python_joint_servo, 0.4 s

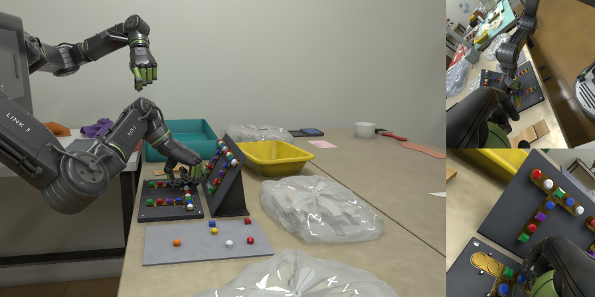R joints 43 0 -65 92 4 -97 69, 465 72 772, -1 0 -100, 100 -9 -1, 3, tips 18 33 106, 18 59 107, 7 43 69, -10 41 62, -22 39 56. L joints 32 82 -12 111 121 -89 -51, 342 338 997, 0 0 -100, -17 99 0, 17, tips 17 -25 106, 17 -70 108, 6 -44 74, -10 -40 66, -21 -39 59. Torso joints 361. Base. Camera 420 -847 1098, 15 96 -23, 99 -15 0
right.servo_j([0.742, -0.002, -1.127, 1.604, 0.070, -1.701, 1.207])
right.gripper.move(0.003)
right.move_thumb(0.018, 0.033, 0.106)
right.move_index(0.018, 0.059, 0.107)
right.move_middle(0.007, 0.043, 0.069)
right.move_ring(-0.010, 0.041, 0.062)
right.move_little(-0.022, 0.039, 0.056)
left.servo_j([0.553, 1.438, -0.209, 1.937, 2.108, -1.549, -0.892])
left.gripper.move(0.017)
left.move_thumb(0.017, -0.025, 0.106)
left.move_index(0.017, -0.070, 0.108)
left.move_middle(0.006, -0.044, 0.074)
left.move_ring(-0.010, -0.040, 0.066)
left.move_little(-0.021, -0.039, 0.059)
torso.move(0.361)
base.move(0.000, 0.000, 0.000)

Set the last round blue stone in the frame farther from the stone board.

right.servo_j([0.741, -0.003, -1.127, 1.599, 0.069, -1.696, 1.207])
right.gripper.move(0.007)
right.move_thumb(0.018, 0.029, 0.107)
right.move_index(0.018, 0.062, 0.107)
right.move_middle(0.007, 0.043, 0.070)
right.move_little(-0.021, 0.039, 0.055)
left.servo_j([0.554, 1.437, -0.210, 1.936, 2.107, -1.550, -0.892])
left.move_middle(0.006, -0.043, 0.074)
